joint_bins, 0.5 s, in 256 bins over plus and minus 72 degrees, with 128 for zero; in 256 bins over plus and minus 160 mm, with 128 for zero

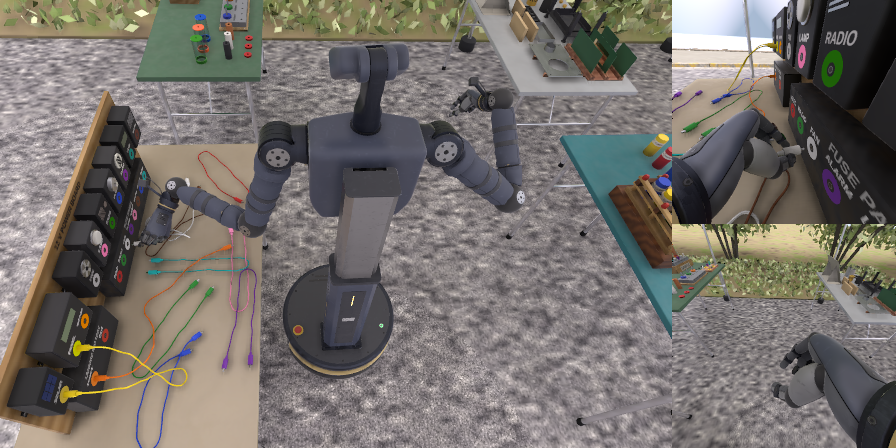R joints -19 51 46 128 74 -80 41, 407 -397 1117, 19 50 -85, 94 -34 0, 13, tips 15 27 124, 16 67 126, 6 43 74, -10 40 66, -22 39 60. L joints -8 15 58 85 133 93 -44, 52 717 854, -22 65 -73, 97 11 -19, 3, tips 17 -34 124, 16 -59 126, 7 -45 63, -10 -43 56, -22 -42 51. Torso joints 782. Base. Camera -717 177 2057, 56 -9 -82, -8 -100 6

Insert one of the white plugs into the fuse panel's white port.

128 128 128 128 128 128 128 34 128 128 128 128 128 128 128 128 128 128 128 128 128 128 128 128 129 128 127 128 128 128 0 128 133 130 127 124 130 128 128 130 128 129 130 129 129 129 128 128 128 128
